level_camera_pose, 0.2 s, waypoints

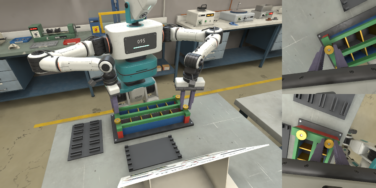R -160 545 624, 0 100 0, -42 0 91, 30. L 211 544 623, 0 100 0, -100 0 5, 31. Base. Camera 1464, -3 59 81, 100 4 0
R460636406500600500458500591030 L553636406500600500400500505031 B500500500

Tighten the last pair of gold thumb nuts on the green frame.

R460636406500600500459500591047 L553636406500600500400500506050
